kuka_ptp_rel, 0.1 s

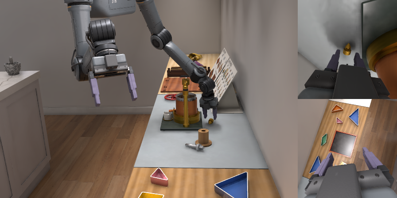R joints 4 7 39 116 14 -90 -9, 406 -597 475, 39 -38 -84, -70 -72 0, 94. L joints 5 22 -19 50 -12 -52 -66, 360 425 48, 1 28 -96, -100 3 0, 46. Torso joints 729. Base. Camera 913 -1353 758, -45 84 -30, 89 45 -5

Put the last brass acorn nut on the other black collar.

R: PTP_REL {A1 0.06, A2 0.05, A3 -0.03, A4 -0.05, A5 0.00, A6 0.00, A7 0.02}
L: PTP_REL {A1 1.97, A2 -0.79, A3 -0.76, A4 -4.31, A5 0.65, A6 2.30, A7 -0.69}
